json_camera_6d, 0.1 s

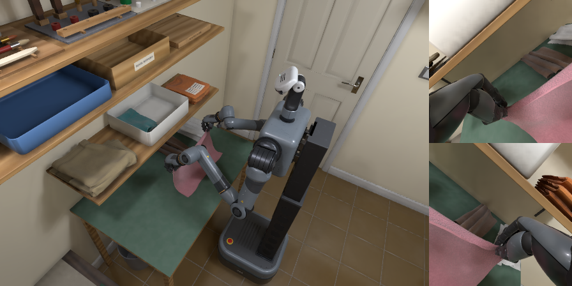R -46 -82 1712, -13 66 74, -86 -44 25, 0, tips 17 45 123, 25 59 125, 6 60 124, -13 53 121. L -223 135 1479, -13 67 73, 86 44 -26, 0, tips 16 -36 124, 24 -52 125, 6 -51 126, -13 -48 121. Base. Camera 1365, 7 -70 -71
{"right": {"position": [-0.046, -0.082, 1.712], "rotation": [-0.492, 0.603, -0.628, -0.861, -0.444, 0.248], "gripper": 0.000, "thumb": [0.017, 0.045, 0.123], "index": [0.025, 0.059, 0.125], "middle": [0.006, 0.060, 0.124], "ring": [-0.013, 0.053, 0.121]}, "left": {"position": [-0.223, 0.135, 1.479], "rotation": [0.497, -0.598, 0.629, 0.858, 0.445, -0.256], "gripper": 0.000, "thumb": [0.016, -0.036, 0.124], "index": [0.024, -0.052, 0.125], "middle": [0.006, -0.051, 0.126], "ring": [-0.013, -0.048, 0.121]}, "base": [0.000, 0.000, 0.000]}

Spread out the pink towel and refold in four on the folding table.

{"right": {"position": [-0.061, -0.078, 1.727], "rotation": [-0.492, 0.598, -0.632, -0.853, -0.475, 0.214], "gripper": 0.000, "thumb": [0.022, 0.075, 0.107], "index": [0.023, 0.038, 0.116], "middle": [0.006, 0.052, 0.120], "ring": [-0.014, 0.053, 0.121]}, "left": {"position": [-0.238, 0.139, 1.493], "rotation": [0.498, -0.598, 0.628, 0.852, 0.474, -0.223], "gripper": 0.000, "thumb": [0.022, -0.071, 0.107], "index": [0.022, -0.028, 0.114], "middle": [0.006, -0.039, 0.119], "ring": [-0.013, -0.048, 0.121]}, "base": [0.000, 0.000, 0.000]}
